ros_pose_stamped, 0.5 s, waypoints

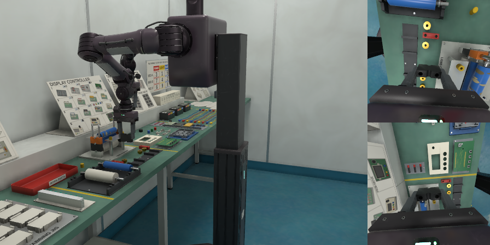R 497 -185 229, 0 0 -100, -100 0 0, 57. L 397 17 115, 0 1 -100, 100 0 0, 57. Base. Camera -420 1302 525, 37 -90 -22, -93 -38 -1
right_pose: {position: {x: 0.4967, y: -0.1847, z: 0.2288}, orientation: {x: 0.707, y: -0.707, z: -0.002, w: 0.001}}
right_gripper: {position: 0.0568}
left_pose: {position: {x: 0.3971, y: 0.0165, z: 0.1149}, orientation: {x: -0.707, y: -0.707, z: -0.001, w: 0.002}}
left_gripper: {position: 0.0568}
base: {forward: 0.0000, left: 0.0000, turn_left: 0.000}

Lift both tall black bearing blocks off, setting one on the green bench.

right_pose: {position: {x: 0.4951, y: -0.1854, z: 0.2291}, orientation: {x: 0.707, y: -0.707, z: -0.002, w: 0.000}}
right_gripper: {position: 0.0468}
left_pose: {position: {x: 0.3888, y: 0.0095, z: 0.0339}, orientation: {x: -0.708, y: -0.706, z: -0.001, w: 0.001}}
left_gripper: {position: 0.0473}
base: {forward: 0.0002, left: -0.0001, turn_left: 0.000}
